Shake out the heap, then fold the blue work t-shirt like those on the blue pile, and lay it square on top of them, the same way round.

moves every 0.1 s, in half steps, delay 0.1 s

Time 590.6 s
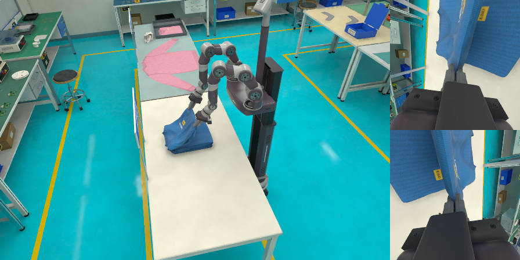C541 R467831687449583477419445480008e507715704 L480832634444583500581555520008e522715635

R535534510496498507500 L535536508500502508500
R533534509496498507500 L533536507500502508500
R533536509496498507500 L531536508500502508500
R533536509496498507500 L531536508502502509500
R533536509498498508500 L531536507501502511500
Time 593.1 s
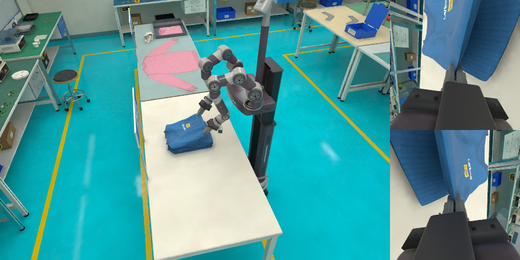C541 R483850691440574471427434482008e503741700 L496851638433574502573566518008e516742638

R514514504499498504500 L512514503501502504500
R517522505498498506500 L518524503500502506500
R519526505496498507500 L520528503500502506500
R521530506496498507500 L522530504500502508500
R521530506498498508500 L522528504500502508500
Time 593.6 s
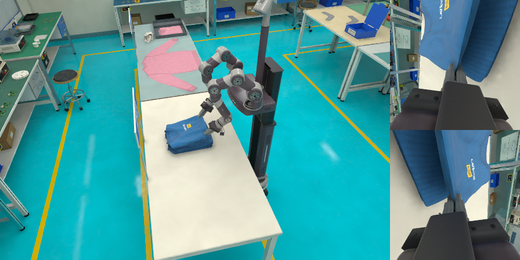C541 R486855691437572469430431483008e503748700 L499856639430572504571568517008e515749638

R521526506498500506500 L520526503500502506500
R517524505496500505500 L515524504500502506500
R515522504496498505500 L514522504500502506500
R513520506498498506500 L514520504500500506500
R511516505498498506500 L512516501500500506500
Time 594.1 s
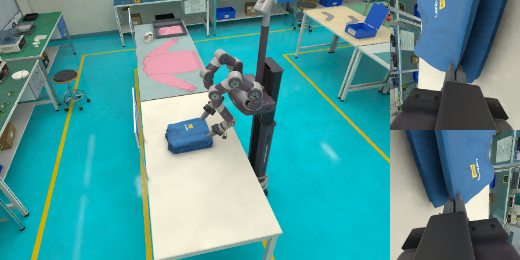C541 R490862692434567467434427484008e504760699 L503863640426567505567572516008e516761639

R510512503 L510512501
R506504502499500502500
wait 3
L502500501
hold
hold
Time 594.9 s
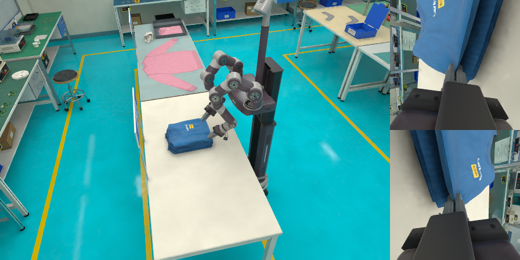C541 R491865693433566466435426484008e505765700 L504866640425566505565574517008e517766640

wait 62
R500496500 L500496500
R498494499500500500516 L496494499500500500516
R494490498 L494490498
R492488498499500502519 L492488498499502502525
R490488497 L492486498
